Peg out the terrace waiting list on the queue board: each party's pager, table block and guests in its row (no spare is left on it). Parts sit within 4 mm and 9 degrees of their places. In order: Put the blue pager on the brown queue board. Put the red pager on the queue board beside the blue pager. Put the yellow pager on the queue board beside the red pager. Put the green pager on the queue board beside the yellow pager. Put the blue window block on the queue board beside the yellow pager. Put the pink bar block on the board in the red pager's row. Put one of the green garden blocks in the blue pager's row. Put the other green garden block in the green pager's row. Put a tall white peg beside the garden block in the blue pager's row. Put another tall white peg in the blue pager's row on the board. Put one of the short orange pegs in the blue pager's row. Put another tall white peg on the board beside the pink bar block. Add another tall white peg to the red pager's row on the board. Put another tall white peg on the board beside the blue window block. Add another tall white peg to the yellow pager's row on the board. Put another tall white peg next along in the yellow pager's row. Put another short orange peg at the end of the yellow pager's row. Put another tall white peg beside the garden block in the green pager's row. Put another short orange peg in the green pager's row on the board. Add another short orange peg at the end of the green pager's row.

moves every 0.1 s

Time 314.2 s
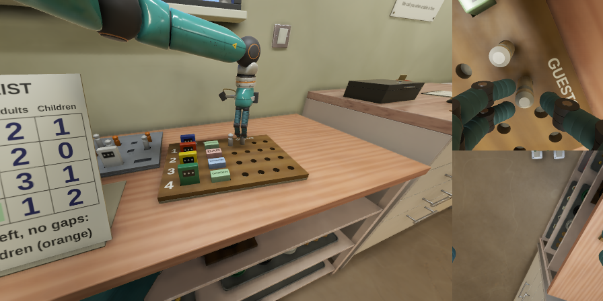C531 R571442231500600500430500572126t500425646i512574647m488574647e593419170 L514549375500600500531500595021t500520645i512482646m488481647e451479337 E546530

L483463502499503500500
L463480503500505500500
L449496505500506500500
L445503506500507500500
L445505505500508500500
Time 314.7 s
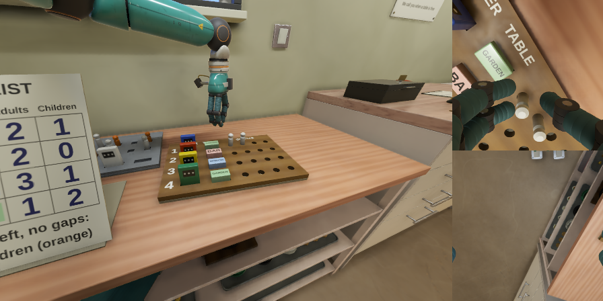C531 R571442231500600500430500572126t500425646i512574647m488574647e594419170 L494542377500600500540500592021t500520645i512481646m488481647e432471338 E546530

L446506505500508500500
L446506506500508500500
L446506506499509500500
L445506505499509500500
L445506505500508500500
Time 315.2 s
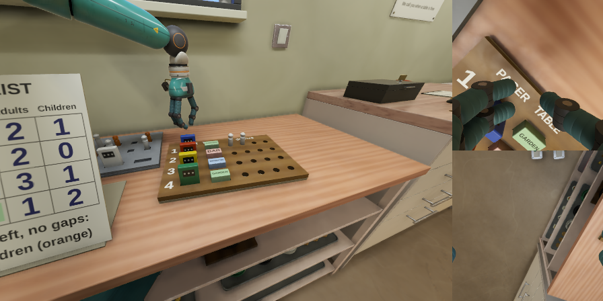C531 R571442231500600500430500572126t500425646i512574647m488574647e594419170 L462545380501600500556500583021t500520645i512481646m488481647e412465332 E546530

L446506505500508501500
L446506505500508501500
L446506506500507500500
L446506505500506500500
L454505504501505500500
